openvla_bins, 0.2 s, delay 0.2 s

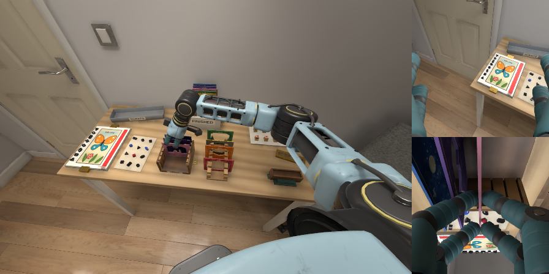R -143 21 639, -40 57 71, -10 75 -66, 2, tips 19 -9 131, 19 9 131, -19 8 130, -19 -8 131. L -515 48 189, -34 -42 84, 93 -28 23, 112, tips 19 66 131, 19 -66 131, -19 -66 131, -19 66 131. Base. Head -24 49. Camera 1419, 0 -66 -75

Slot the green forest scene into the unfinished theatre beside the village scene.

137 120 118 128 128 128 14 128 128 128 128 128 128 128 129 128 128 127 128 128 128 128 128 128 128 255 128 128 128 128 128 128 128 128 128 128 128 128 128 128 128 128 128
